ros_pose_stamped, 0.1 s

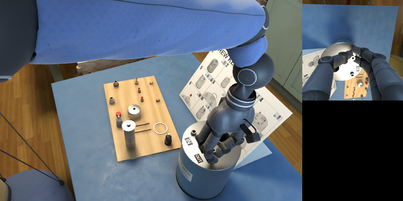R 888 -353 270, -13 -9 -99, -99 -9 14, 0, tips 0 -12 177, 15 9 178, -15 11 178. Base. Camera 651 -658 845, 13 67 -73, 98 -19 0
pose: {position: {x: 0.8885, y: -0.3531, z: 0.2698}, orientation: {x: 0.738, y: -0.670, z: -0.017, w: 0.079}}
gripper: {position: 0.0000}
thumb: {thumb_x: 0.0000, thumb_y: -0.0116, thumb_z: 0.1767}
index: {index_x: 0.0152, index_y: 0.0088, index_z: 0.1778}
middle: {middle_x: -0.0152, middle_y: 0.0110, middle_z: 0.1784}
base: {forward: 0.0000, left: 0.0000, turn_left: 0.000}

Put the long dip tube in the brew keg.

pose: {position: {x: 0.8887, y: -0.3540, z: 0.2550}, orientation: {x: 0.738, y: -0.670, z: -0.017, w: 0.078}}
thumb: {thumb_x: 0.0000, thumb_y: -0.0105, thumb_z: 0.1755}
index: {index_x: 0.0152, index_y: 0.0085, index_z: 0.1773}
middle: {middle_x: -0.0152, middle_y: 0.0080, middle_z: 0.1774}
